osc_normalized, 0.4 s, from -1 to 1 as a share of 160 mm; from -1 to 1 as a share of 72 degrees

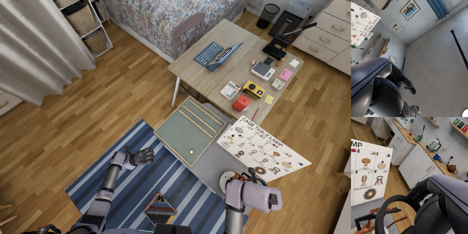R 157 -378 337, -4 -6 -100, -5 -100 6, 95, tips 14 -18 120, 25 92 125, 5 92 126, -14 85 122, -35 82 109. L 270 150 398, -9 -15 98, -44 89 10, 9, tips 15 -30 124, 22 -63 126, 5 -43 74, -11 -40 66, -27 -38 59. Base. Head 5 69. Camera 216 5 1006, 36 3 -93, 9 -100 0

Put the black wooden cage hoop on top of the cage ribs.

[-0.016, -0.014, -0.082, -0.008, -0.019, -0.022, -0.66, 0.001, -0.013, -0.003, 0.000, 0.000, 0.000, 0.000, 0.000, 0.000, 0.000, 0.000, 0.000, 0.000, 0.000, 0.000, 0.000, 0.000, 0.000, 0.000, 0.000, 0.000, 0.82, 0.000, 0.000, 0.000, 0.000, 0.000, 0.000, 0.000, 0.000, 0.000, 0.000, 0.000, 0.000, 0.000, 0.000, 0.000, 0.000, 0.000, 0.000, 0.000, 0.000]
